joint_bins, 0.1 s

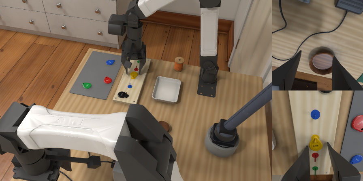R joints 4 10 116 53 90 82, 355 -233 27, 2 0 -100, 98 22 2, 45. L joints 0 23 78 78 89 4, 397 292 114, 2 -2 -100, -7 100 -3, 75. Camera 155 527 767, 16 -66 -73, -97 -25 1

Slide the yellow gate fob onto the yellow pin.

128 123 128 136 128 128 152 128 128 128 128 128 128 255
